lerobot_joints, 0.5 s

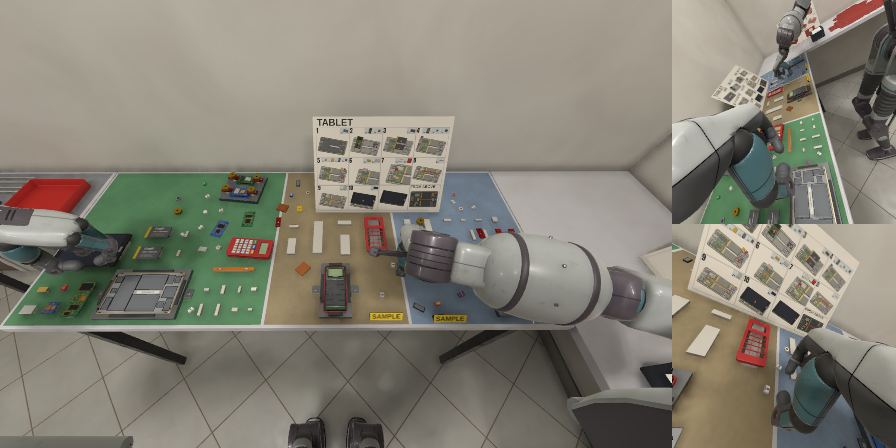R joints 52 57 -75 136 16 -92 93, 470 -183 48, 0 1 -100, 95 -31 0, 18, tips 24 32 134, 25 85 135, 9 54 93. L joints 98 108 -97 123 119 -63 -64, 358 476 225, 0 0 -100, -34 94 0, 8, tips 24 -38 133, 26 -79 135, 9 -54 93. Torso joints 554. Base. Head 0 53. Camera 122 0 666, 60 0 -80, 0 -100 0
{"right_j1.pos": 51.6, "right_j2.pos": 56.5, "right_j3.pos": -75.0, "right_j4.pos": 136.0, "right_j5.pos": 16.0, "right_j6.pos": -91.7, "right_j7.pos": 93.4, "right_grip.pos": 15, "right_thumb_x.pos": 23.9, "right_thumb_y.pos": 31.7, "right_thumb_z.pos": 133.6, "right_index_x.pos": 25.3, "right_index_y.pos": 84.9, "right_index_z.pos": 135.1, "right_middle_x.pos": 8.6, "right_middle_y.pos": 54.4, "right_middle_z.pos": 92.8, "left_j1.pos": 98.2, "left_j2.pos": 107.5, "left_j3.pos": -96.5, "left_j4.pos": 123.4, "left_j5.pos": 118.8, "left_j6.pos": -62.7, "left_j7.pos": -64.0, "left_grip.pos": 7, "left_thumb_x.pos": 24.0, "left_thumb_y.pos": -38.0, "left_thumb_z.pos": 133.4, "left_index_x.pos": 26.1, "left_index_y.pos": -79.0, "left_index_z.pos": 134.9, "left_middle_x.pos": 8.9, "left_middle_y.pos": -54.3, "left_middle_z.pos": 92.8, "t1.pos": 554.0, "forward.pos": 0.0, "left.pos": 0.0, "turn_left.pos": 0.0, "pan.pos": 0.0, "tilt.pos": 52.8}

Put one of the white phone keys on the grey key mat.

{"right_j1.pos": 51.3, "right_j2.pos": 56.2, "right_j3.pos": -75.3, "right_j4.pos": 135.5, "right_j5.pos": 15.4, "right_j6.pos": -92.1, "right_j7.pos": 93.6, "right_grip.pos": 15, "right_thumb_x.pos": 24.0, "right_thumb_y.pos": 31.8, "right_thumb_z.pos": 133.9, "right_index_x.pos": 25.4, "right_index_y.pos": 85.2, "right_index_z.pos": 135.9, "right_middle_x.pos": 8.6, "right_middle_y.pos": 54.5, "right_middle_z.pos": 92.8, "left_j1.pos": 98.2, "left_j2.pos": 107.5, "left_j3.pos": -96.5, "left_j4.pos": 123.4, "left_j5.pos": 118.7, "left_j6.pos": -62.7, "left_j7.pos": -64.0, "left_grip.pos": 7, "left_thumb_x.pos": 23.9, "left_thumb_y.pos": -38.1, "left_thumb_z.pos": 133.4, "left_index_x.pos": 26.0, "left_index_y.pos": -79.0, "left_index_z.pos": 134.8, "left_middle_x.pos": 8.9, "left_middle_y.pos": -54.3, "left_middle_z.pos": 93.0, "t1.pos": 554.1, "forward.pos": 0.0, "left.pos": -0.1, "turn_left.pos": 0.0, "pan.pos": 0.0, "tilt.pos": 52.8}
